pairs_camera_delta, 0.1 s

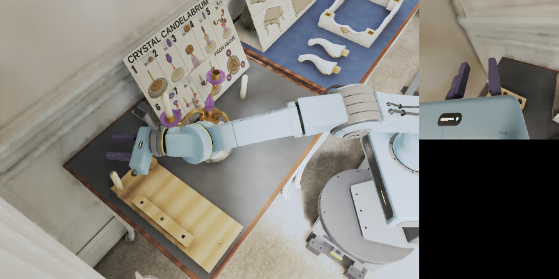R -213 2 763, -98 -2 18, 12 -83 54, 36. Camera 878, -1 -55 -84

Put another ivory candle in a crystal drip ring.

position x=-5 y=+31 z=+34 rotation rx=+0.0 ry=-0.8 rz=+0.8
